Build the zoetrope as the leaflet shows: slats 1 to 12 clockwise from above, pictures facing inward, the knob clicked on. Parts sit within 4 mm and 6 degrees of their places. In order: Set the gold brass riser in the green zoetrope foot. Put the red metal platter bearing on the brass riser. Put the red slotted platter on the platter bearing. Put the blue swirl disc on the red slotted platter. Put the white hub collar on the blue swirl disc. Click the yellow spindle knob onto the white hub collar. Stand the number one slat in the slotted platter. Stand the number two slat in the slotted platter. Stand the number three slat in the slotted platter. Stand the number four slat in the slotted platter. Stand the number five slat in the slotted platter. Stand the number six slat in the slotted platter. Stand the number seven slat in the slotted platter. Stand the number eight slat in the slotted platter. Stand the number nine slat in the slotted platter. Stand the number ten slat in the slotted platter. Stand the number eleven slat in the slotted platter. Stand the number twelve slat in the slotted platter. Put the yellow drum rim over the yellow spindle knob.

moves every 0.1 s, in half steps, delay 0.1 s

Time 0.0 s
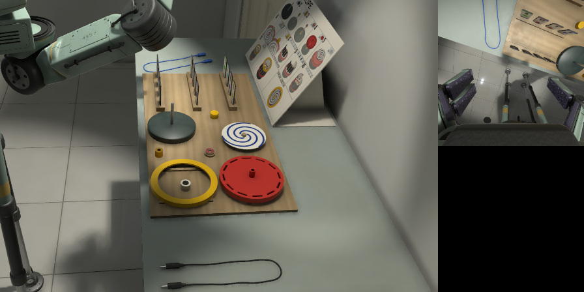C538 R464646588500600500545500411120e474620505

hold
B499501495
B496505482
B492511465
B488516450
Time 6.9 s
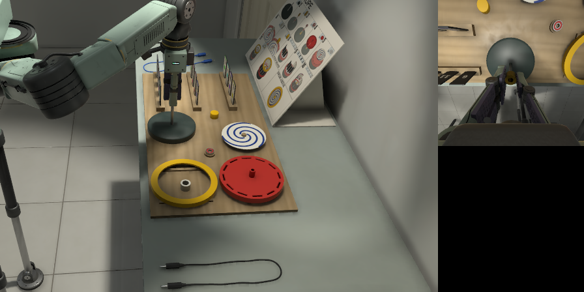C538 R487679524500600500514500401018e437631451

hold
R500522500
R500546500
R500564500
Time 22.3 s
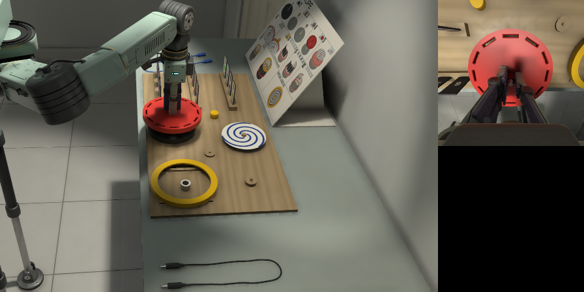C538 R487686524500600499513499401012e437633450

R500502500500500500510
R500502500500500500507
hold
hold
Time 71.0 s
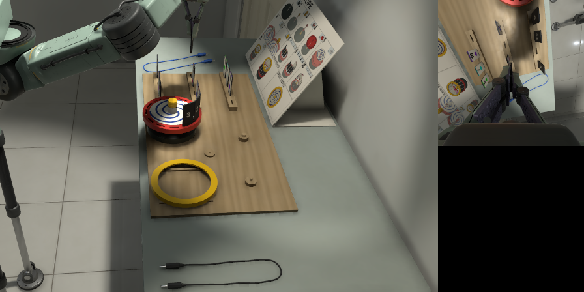C538 R497654571501600500403501525002e463621491

R484504362499574503500
R485510364499572503500
R486510361499574503500e441522397
R487508363501574502500e439532404
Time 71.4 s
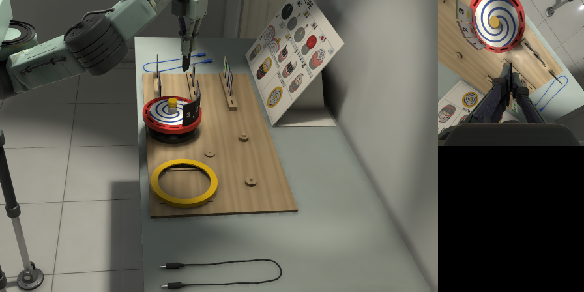C538 R494655546501600500424500565002e452619474

R487510363501574502500e424520411
R485510372498568501500e416504429
R486508380498564501500
R490508406498550501500
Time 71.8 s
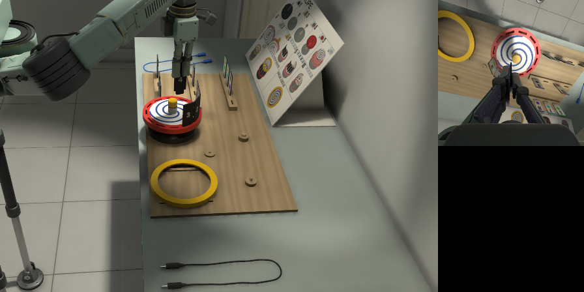C538 R490657516501600500471500596002e432624452

R493506435499534503500
R496504468498518501500
hold
hold
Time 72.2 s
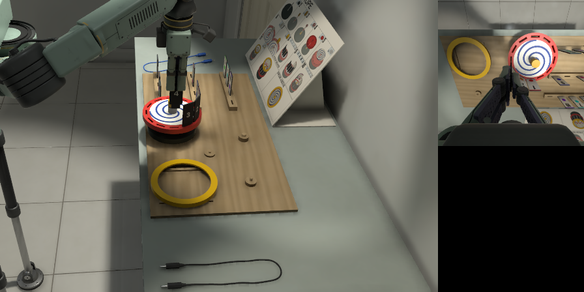C538 R490658507500600500487500599002e426624449

R500500500
R500504500
R500522500
R502542499
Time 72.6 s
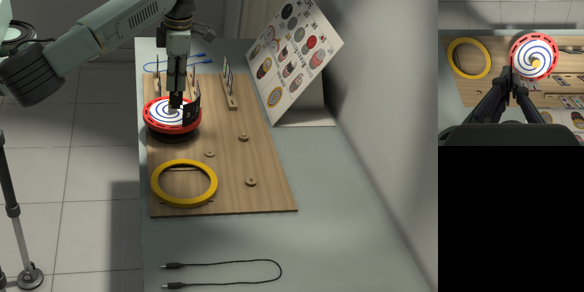C538 R489659508500600500487501599002e426624448

R502556499
R500560500
R500550500
R500534500
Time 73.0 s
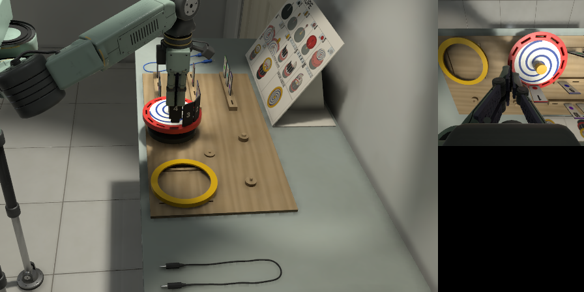C538 R490671507500600499487501599002e426629446

R500524500
R500520500
R500514500
hold
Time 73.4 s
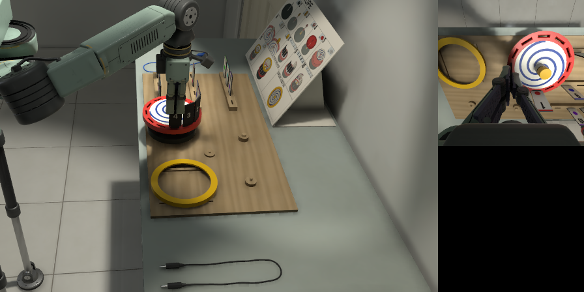C538 R490675508500600500487500599002e426631445

hold
hold
R500500500500500500510
R500500500500500500507
hold
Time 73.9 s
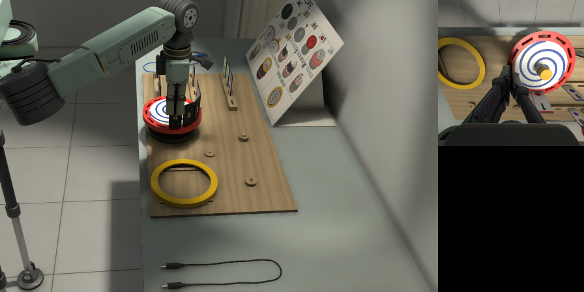C538 R490675508500600500487500599005e426631445

hold
R500484500500500500509
R500458500
R501444502
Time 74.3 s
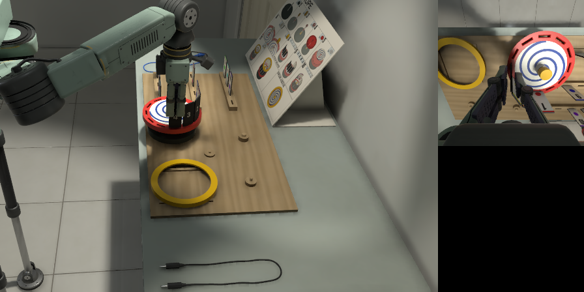C538 R490673507500600500487500599018e426629446

R504448505500498500500
R509466522501488502500
R520486548501474502500
R530502579500460500500
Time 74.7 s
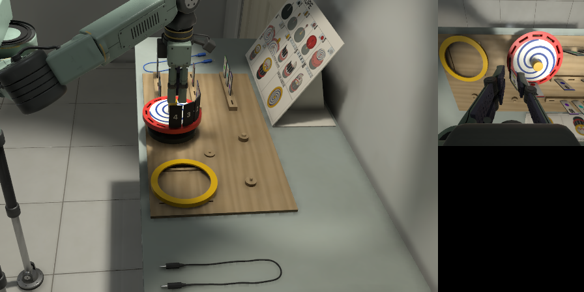C538 R490664509500600500484500599022e428626448

R540510603500448500500
R547514617500442500500
R548518621499438498500
R548520621499438498500
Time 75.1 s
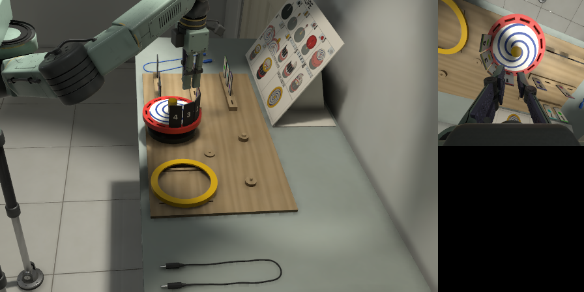C538 R500666532499600500447500585022e450628464

R549522623501436497500
R549524623502438499500
R549524623502438499500
R548522621501438497500
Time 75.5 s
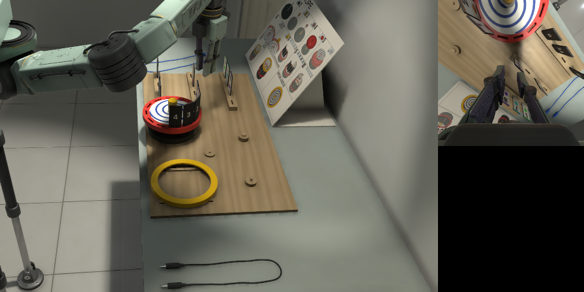C538 R510670558499600500415499552022e466632486

R548522621501438497500
R548522619501440497500
R546524615501442497500
R540520596501450497500
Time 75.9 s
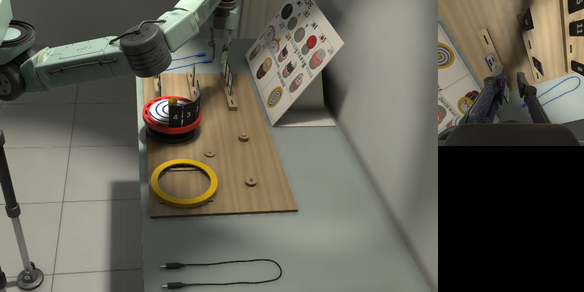C538 R519675583499600499401499511022e475637512

R529514570501464497500
R518508542501478497500
R509504516
hold
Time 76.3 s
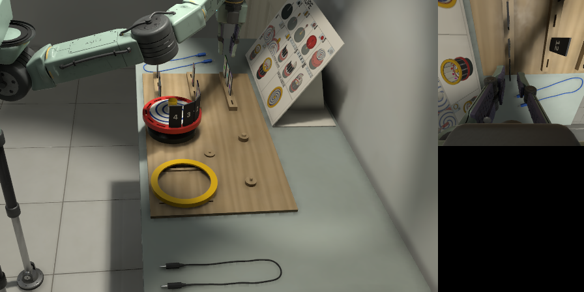C538 R524678596499600499401499487022e476638524

hold
hold
R501518497502500499491
R501536496
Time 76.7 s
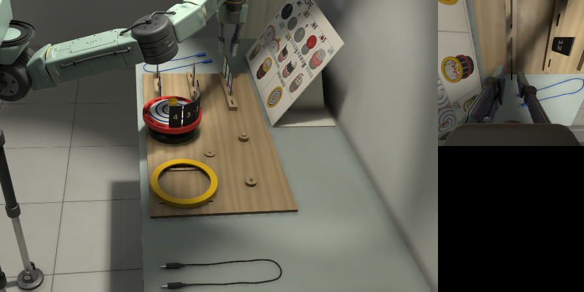C538 R525678596500600500401500487022e476639523

R501544496500500500500
R499538498500500500484
R500524500
hold
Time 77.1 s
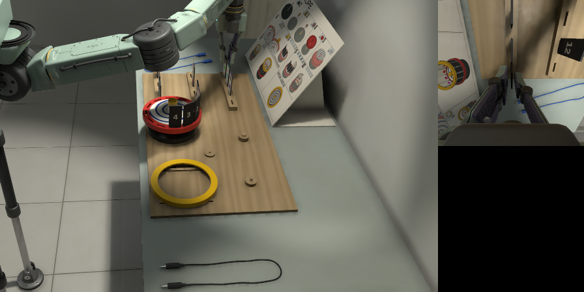C538 R525686595500600500401500487006e477643520

hold
hold
hold
R500496500
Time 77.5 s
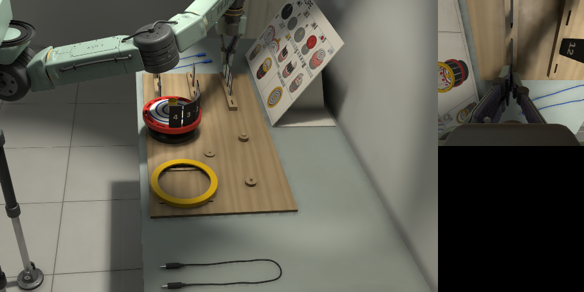C538 R525686595500600500401500487002e477643520

R500472500
R500440500
R498406494499504498500
R491386486500512500500
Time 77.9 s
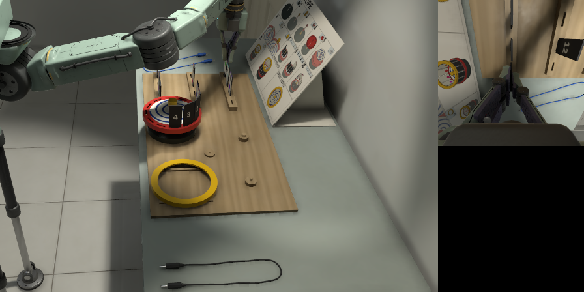C538 R525678595500600500401500487002e476637522

R479388461500528500500
R468408435500546500500
R457440407498562501500
R445466392499574503500
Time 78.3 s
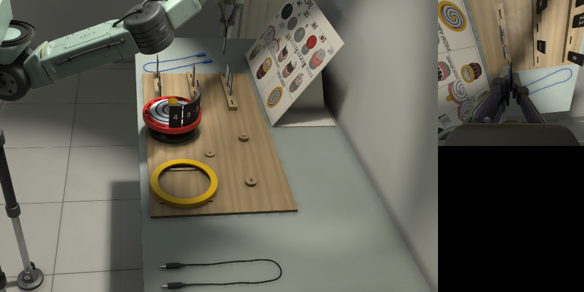C538 R521659588501600500400501507002e472628517

R440488383501580502500
R440500381501582502500
R439506379499584504500
R439508377499586504500
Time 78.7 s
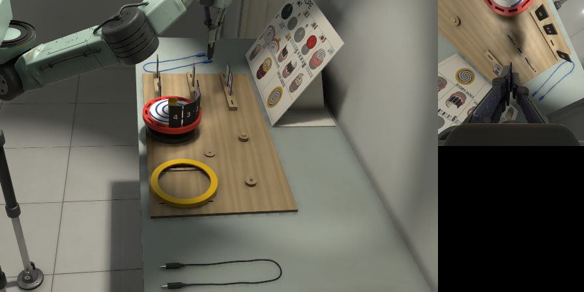C538 R508654561502600500423501564002e461622485

R439508377501586502500
R437510380501582502500e423506395
R437510380499584504500e423522399
R442510380499582504500e412514411
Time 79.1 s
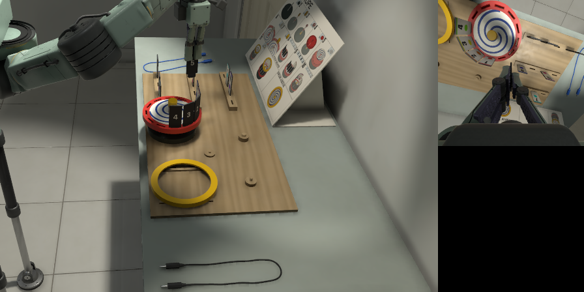C538 R495656536501600500473500596002e443622462

R444508386499578503500e399500424
R445506396499572503500e406510432
R457506419501558502500e437526449
R474506445501538502500e460524467
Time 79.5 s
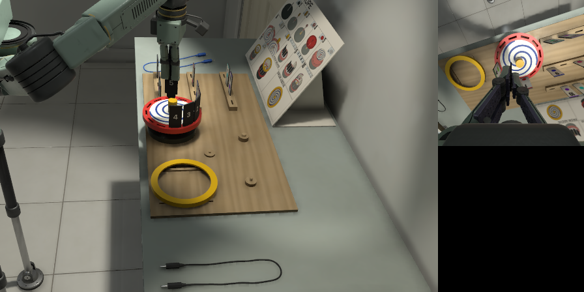C538 R485657516501600500521500598002e428623450

R486504471498520501500e478510484
R494502489498508501500
hold
hold
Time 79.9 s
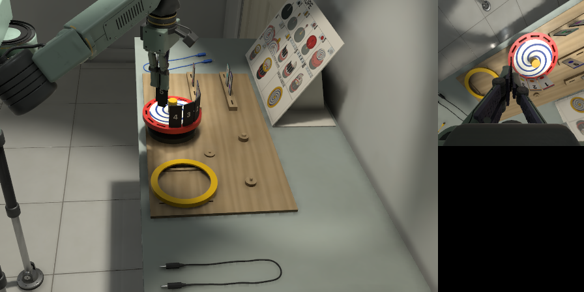C538 R481658509500600500538500592002e423626446

R498518501500498500500
R498538501
R500556500500498500500
R500560500
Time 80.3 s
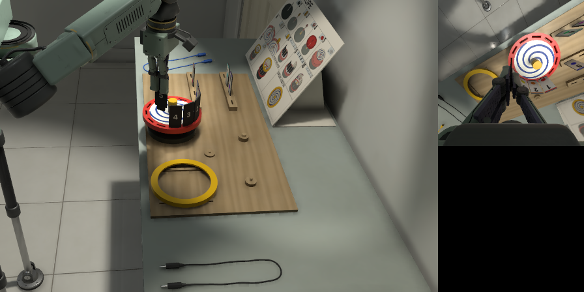C538 R481663509500600500538500593002e423629444

R500550500
R500538500
R500526500
R500522500
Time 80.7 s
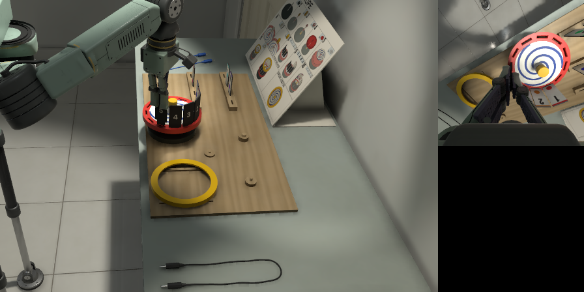C538 R481673509500600500537500593002e423633443

R500514500
hold
hold
hold
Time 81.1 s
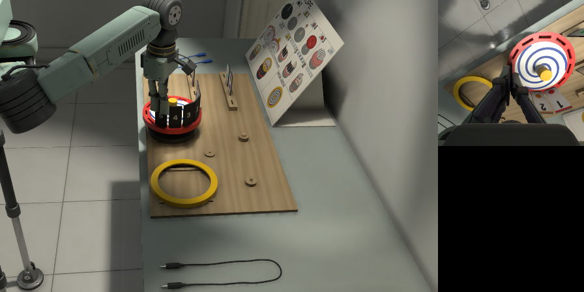C538 R481675509500600500537500593002e423633442

hold
R500500500500500500510
R500500500500500500507
hold
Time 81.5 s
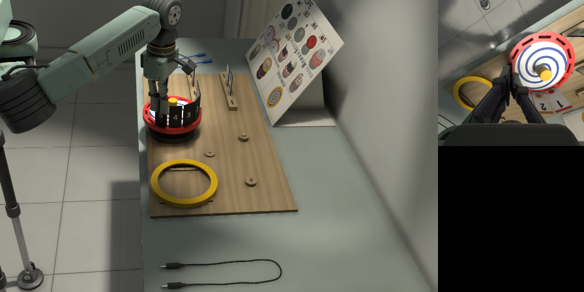C538 R481675509500600500537500593008e423633442

hold
R500500500500500500509
R500484500
R500460500
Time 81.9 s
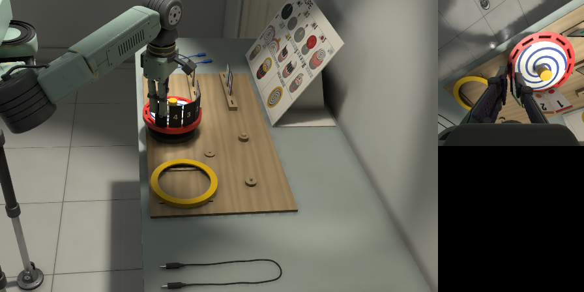C538 R481674509500600500537500593017e423633442

R499450503500496500500
R498458507500490500500
R500476519501474502500
R499492534501452502500
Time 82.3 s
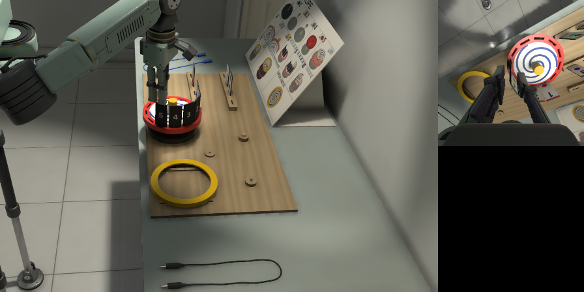C538 R481666510500600500529500596022e424630444

R498504551500430500500
R495512561500418500500
R496518564500410500500e550508526
R494520565500408500500e549508528
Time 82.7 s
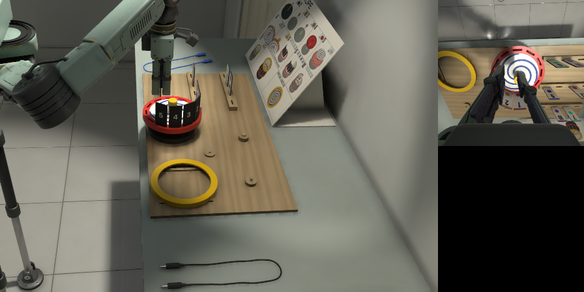C538 R480667520500600500482500598022e433633447

R494522565500408500500e554518531
R496522564500408500500e547506533
R497522566500408500500e548504537
R494520565502408499500e552518538
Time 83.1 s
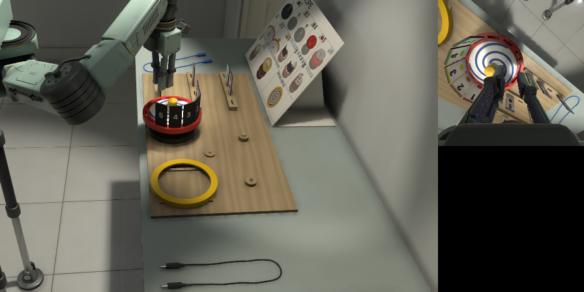C538 R479672536500600499420501560022e445635456

R495522567503408501500e547508539
R496522564502412499500e538500540
R497518554500426500500
R496514539500444500500
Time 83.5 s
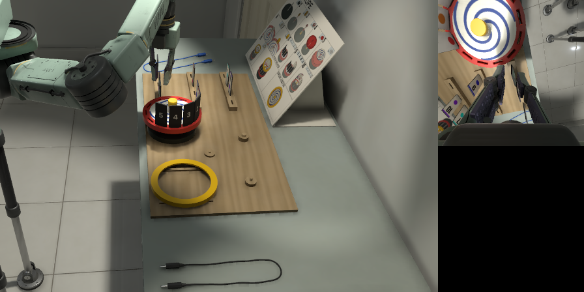C538 R478676549500600499400500502022e455637464

R499508523502466499500
hold
hold
R499502498500500500491
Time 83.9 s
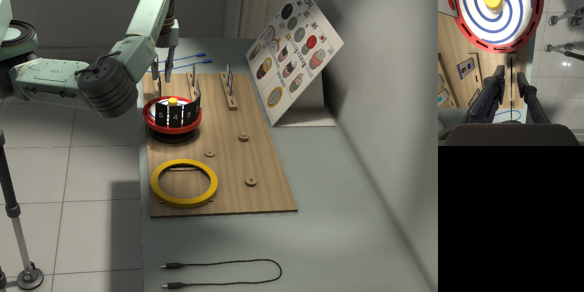C538 R478677552500600500401500487022e457639466

R499518498
R499534498
R500542500
R500540500500500500487
